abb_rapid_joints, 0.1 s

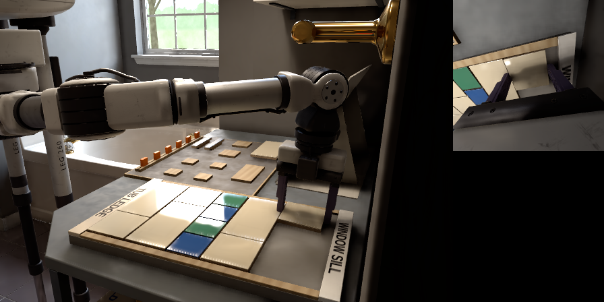R joints 10 99 -92 59 -79 96 -53, 842 221 39, -7 -2 -100, 97 22 -7, 75. Torso joints 534. Base. Camera 1070 -339 339, -56 77 -30, 81 58 0
MoveAbsJ [9.9,98.8,-91.8,59.2,-79.2,96.1,-53.2], vmax, fine, tool0;
g_MoveTo 75.4;
Set_torso [533.8];
Set_base [0.0,0.0,0.0];

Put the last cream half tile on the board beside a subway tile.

MoveAbsJ [9.8,98.7,-91.8,59.1,-79.2,96.2,-53.3], vmax, fine, tool0;
g_MoveTo 90.4;
Set_base [-0.2,0.0,0.0];
